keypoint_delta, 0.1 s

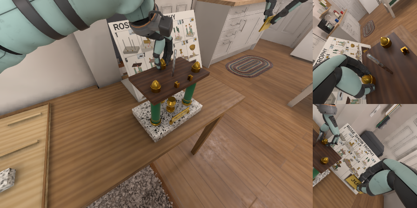R 261 58 317, -10 98 14, -59 -17 79, 0, tips 12 34 105, 20 45 105, 5 45 105. L 16 176 324, 0 100 0, -56 -1 -83, 17, tips 13 -25 104, 20 -55 105, 5 -55 105. Base. Head 0 21. Camera 368, 0 74 67, 100 0 0

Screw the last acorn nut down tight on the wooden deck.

R501500499502501497497499504t501513495i499494498m500494497 L501500500502500520498500481t502482494i498509497m500507496 B500500500
